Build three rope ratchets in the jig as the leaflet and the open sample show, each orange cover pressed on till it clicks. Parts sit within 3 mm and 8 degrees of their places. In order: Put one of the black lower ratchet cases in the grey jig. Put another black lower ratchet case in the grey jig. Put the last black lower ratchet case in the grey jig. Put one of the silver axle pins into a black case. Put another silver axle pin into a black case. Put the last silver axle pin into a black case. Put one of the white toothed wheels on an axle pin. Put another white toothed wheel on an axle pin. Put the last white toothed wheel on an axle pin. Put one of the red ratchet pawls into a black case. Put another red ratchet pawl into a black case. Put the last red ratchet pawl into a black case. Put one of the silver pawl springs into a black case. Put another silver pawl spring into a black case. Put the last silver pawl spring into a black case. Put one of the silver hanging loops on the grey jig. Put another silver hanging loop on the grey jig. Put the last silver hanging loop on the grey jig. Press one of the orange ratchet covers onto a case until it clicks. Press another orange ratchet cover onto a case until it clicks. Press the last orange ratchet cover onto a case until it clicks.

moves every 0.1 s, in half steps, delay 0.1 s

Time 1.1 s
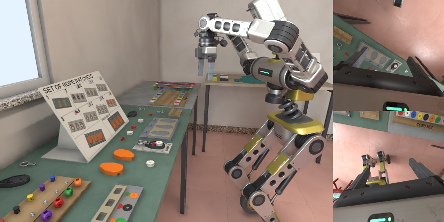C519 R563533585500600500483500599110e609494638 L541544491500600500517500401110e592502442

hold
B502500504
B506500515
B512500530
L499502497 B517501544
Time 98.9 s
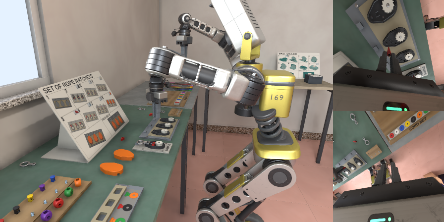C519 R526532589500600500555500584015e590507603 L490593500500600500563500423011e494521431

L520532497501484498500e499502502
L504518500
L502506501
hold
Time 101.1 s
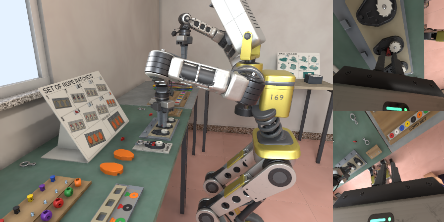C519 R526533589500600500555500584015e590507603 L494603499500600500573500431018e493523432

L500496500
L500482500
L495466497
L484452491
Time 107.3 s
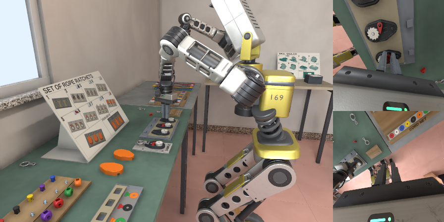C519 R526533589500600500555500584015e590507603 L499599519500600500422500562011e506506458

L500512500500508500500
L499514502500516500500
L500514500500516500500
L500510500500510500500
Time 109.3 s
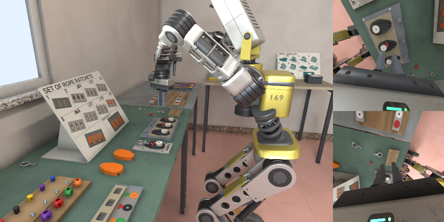C519 R504560572501600500600499506019e571505596 L493574496500600500428500569018e510493431

R430584449499584502500e424506460 L472428390e518500382
R431584450499582502500e424526464 L471430388e517516383
R435584452499578502500e425536465 L471432388e516530390
R441582458499570502500e431534464 L470430389e522528403
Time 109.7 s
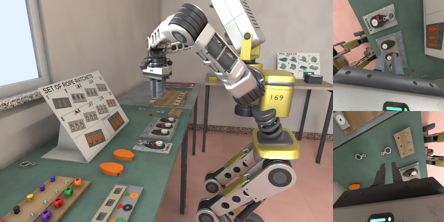C519 R491575563501600500589499455019e559508590 L487561476500600500428500569018e513494412

R447580464502562501500 L468430388e531522416
R456578468502552501500 L470430389e534518430
R465574476499540502500e460550482 L470430389e533518441
R480560487499524502500e475548495 L471432392e529516452
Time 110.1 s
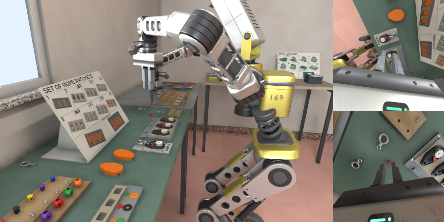C519 R481593556501600500562500422019e546515582 L482546452500600501428500569018e519499393

R491544495499510502500 L471436399e525512464
R497522498 L479452422e517506477
L485468448
L491486475
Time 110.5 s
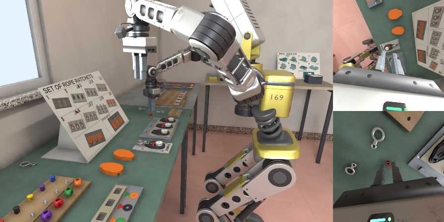C519 R479600554500600500556500417019e542522581 L477533433500600500428500569018e525502384

hold
hold
hold
R501516503
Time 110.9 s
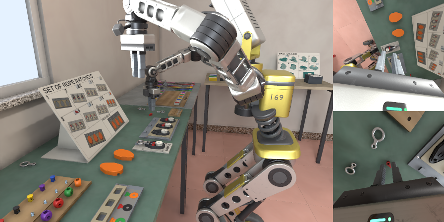C519 R479600554500600500557500418019e542522581 L476533432500600500428500569018e525502384

R502528505 L500500500
R503530504
R500520500
R500514500
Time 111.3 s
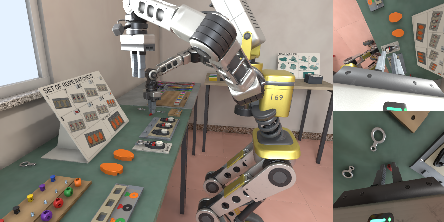C519 R479605555500600500557500418019e541524581 L476533432500600500428500569018e525502384

R500510500
hold
hold
hold
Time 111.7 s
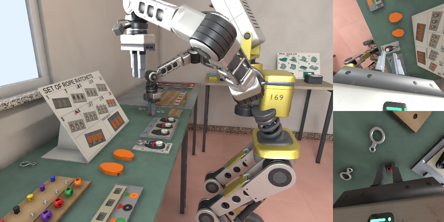C519 R479607555500600500557500418019e541525581 L476533432500600500428500569018e525502384

R500500500500500500481
hold
hold
hold
R500492500
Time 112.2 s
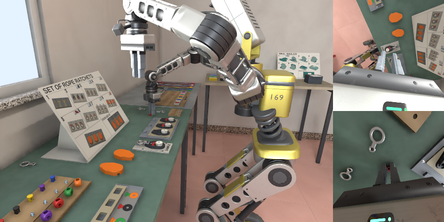C519 R479607555500600500557500418011e541525581 L476533432500600500428500569018e525502384

R500476500
R500456496500494500500
R501436487500484500500
R504432468501460498500
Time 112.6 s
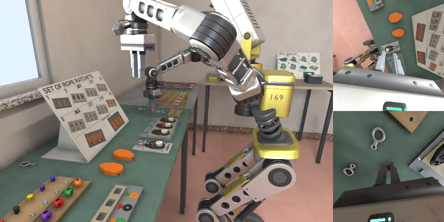C519 R479598554500600500561500421011e542521581 L476533432500600500428500569018e525502384

R508442445500428500500
R511462426500408500500
R512478422500400500500e485492473
R510490421500398500500e481496469
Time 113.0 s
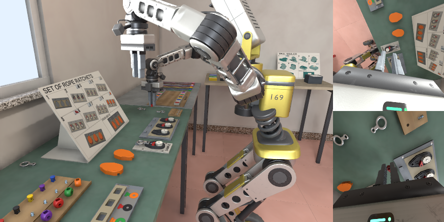C519 R481589542500600500592500461011e542518579 L476533432500600500428500569018e525502384

R510496421500400500500
R512500422500400500500
R512502422500400500500
R510500421500400500500
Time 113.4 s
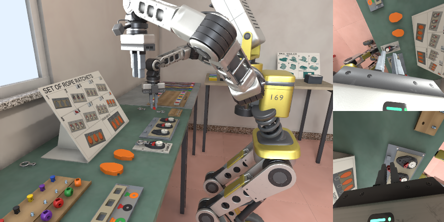C519 R483589525500600500594500534011e537519572 L476533432500600500428500569018e525502384

R512500422498398499500
R512500422498398499500e477508455
R512502422500400500500
R510500421500400500500 L500500500
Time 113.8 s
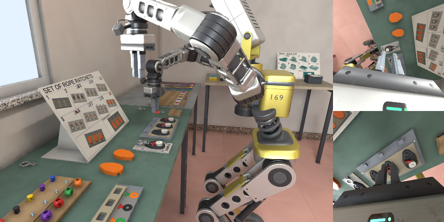C519 R486589508500600500546500589011e532522564 L476533432500600500428500569018e525502384

R511502423500400500500
R510504425499404502500
R510508428499408502500
R508516431500412500500
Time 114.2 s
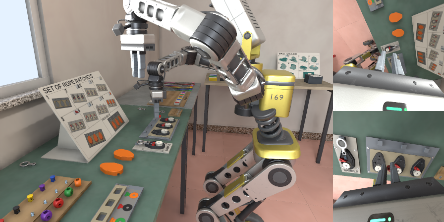C519 R488589492500600500476500597011e528525553 L476533432500600500428500569018e525502384

R508528436500418500500
R507536451500436500500
R505540475500464500500
R500532491500486500500
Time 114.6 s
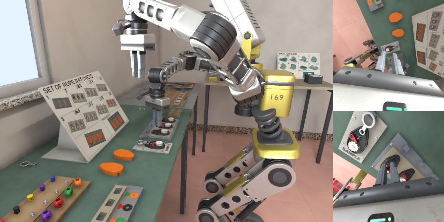C519 R490595480501600500431500572011e526530543 L476533432500600500428500569018e525502384

hold
hold
R502500501
hold
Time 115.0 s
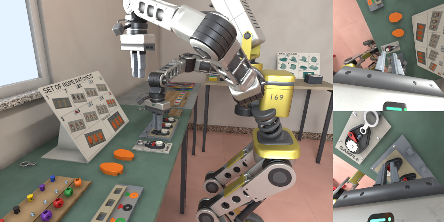C519 R490598480500600500428500570011e525533541 L476533432500600500428500569018e525502384

hold
hold
R502502501500486500500
R501506503500474500500
R501508503500480500500
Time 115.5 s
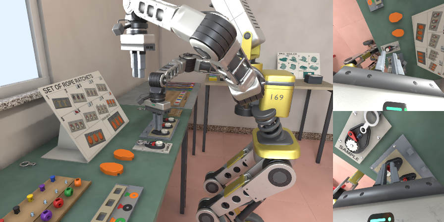C519 R490599480500600500424500565011e525533542 L476533432500600500428500569018e525502384

R502510501
R500514500500508500500e501498498
R500516500500516500500
R498512499500514500500
